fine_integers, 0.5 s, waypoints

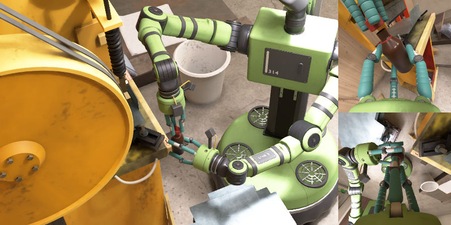R 483 -274 152, 15 14 -98, 21 -97 -10, 23. L 491 -282 72, -20 -98 0, -98 20 -4, 57. Camera 1500 172 1570, -58 -27 -77, -34 94 -7
48328,-27390,15246,-29937,-3060,-2458,2311,49131,-28194,7167,10423,-13203,10871,5720

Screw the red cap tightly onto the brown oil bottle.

48394,-27580,14646,-29939,-3043,-2452,8,49027,-28161,7172,10375,-13198,10931,4769
